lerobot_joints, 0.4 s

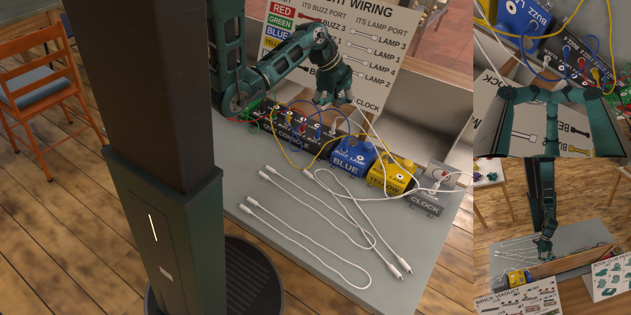R joints 14 -4 114 -29 -79 -102, 430 -118 177, 37 8 -93, -8 100 5, 1, tips 0 -10 137, 5 3 135, -9 5 137. Torso joints 808. Base. Camera -417 -411 781, 57 43 -70, 60 -80 1
{"j1.pos": 14.2, "j2.pos": -4.5, "j3.pos": 113.9, "j4.pos": -29.5, "j5.pos": -78.8, "j6.pos": -102.3, "grip.pos": 0, "thumb_x.pos": 0.0, "thumb_y.pos": -9.6, "thumb_z.pos": 137.5, "index_x.pos": 4.9, "index_y.pos": 2.8, "index_z.pos": 135.2, "middle_x.pos": -9.2, "middle_y.pos": 5.3, "middle_z.pos": 137.4, "t1.pos": 808.4, "forward.pos": 0.0, "left.pos": 0.0, "turn_left.pos": 0.0}

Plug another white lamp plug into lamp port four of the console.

{"j1.pos": 8.0, "j2.pos": -7.1, "j3.pos": 105.2, "j4.pos": -36.8, "j5.pos": -57.4, "j6.pos": -98.0, "grip.pos": 6, "thumb_x.pos": 0.0, "thumb_y.pos": 9.4, "thumb_z.pos": 121.5, "index_x.pos": -15.1, "index_y.pos": -8.2, "index_z.pos": 115.2, "middle_x.pos": 13.8, "middle_y.pos": -7.7, "middle_z.pos": 114.5, "t1.pos": 808.4, "forward.pos": 0.1, "left.pos": 0.0, "turn_left.pos": 0.0}
